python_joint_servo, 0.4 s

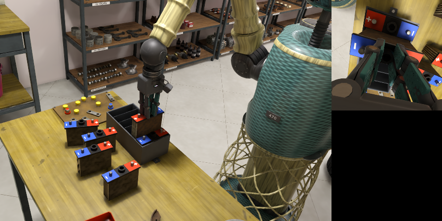R joints 164 12 -5 126 -15 -38 100, 571 -318 186, 0 0 -100, 99 -11 0, 19. Torso joints 545. Base. Camera 1235 328 835, -63 -53 -57, -70 71 11
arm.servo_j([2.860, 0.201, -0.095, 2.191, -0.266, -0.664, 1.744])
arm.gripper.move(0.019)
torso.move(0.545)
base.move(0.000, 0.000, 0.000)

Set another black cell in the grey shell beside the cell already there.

arm.servo_j([2.781, 0.200, -0.102, 2.214, -0.278, -0.563, 1.752])
arm.gripper.move(0.000)
torso.move(0.546)
